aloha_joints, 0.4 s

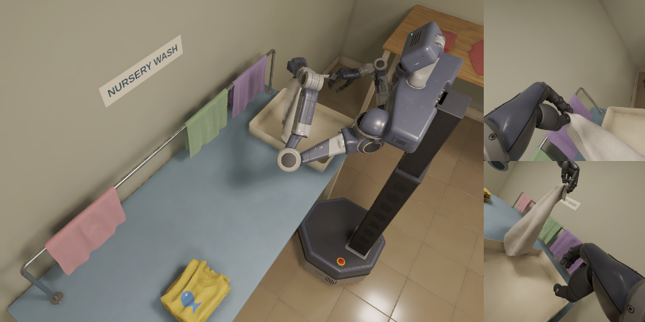R joints 70 5 -21 118 78 -101 -59, 383 -237 1042, 40 40 -82, 58 59 57, 42, tips 15 19 124, 23 75 125, 6 75 125, -10 40 66, -22 39 60. L joints 41 75 -48 115 69 -70 19, 481 46 1262, 36 -35 -86, -61 61 -50, 0, tips 14 -37 125, 25 -47 125, 9 -50 127, -10 -43 56, -22 -42 51. Torso joints 649. Base. Camera -25 1192 2218, 34 -51 -79, -81 -59 3
[0.715, 1.309, -0.844, 2.005, 1.196, -1.226, 0.323, 0.00, 0.014, -0.037, 0.125, 0.025, -0.047, 0.125, 0.009, -0.050, 0.127, -0.010, -0.043, 0.056, -0.022, -0.042, 0.051, 1.215, 0.091, -0.375, 2.058, 1.360, -1.770, -1.038, 0.43, 0.015, 0.019, 0.124, 0.023, 0.075, 0.125, 0.006, 0.075, 0.125, -0.010, 0.040, 0.066, -0.022, 0.039, 0.060, 0.649, 0.000, 0.000, 0.000]

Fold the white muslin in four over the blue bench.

[0.715, 1.311, -0.843, 2.006, 1.197, -1.228, 0.325, 0.00, 0.017, -0.056, 0.118, 0.022, -0.041, 0.122, 0.006, -0.041, 0.122, -0.010, -0.043, 0.056, -0.022, -0.042, 0.051, 1.217, 0.088, -0.373, 2.061, 1.361, -1.774, -1.039, 0.44, 0.015, 0.018, 0.124, 0.023, 0.075, 0.125, 0.006, 0.075, 0.125, -0.010, 0.040, 0.066, -0.022, 0.039, 0.060, 0.649, 0.000, 0.000, 0.000]
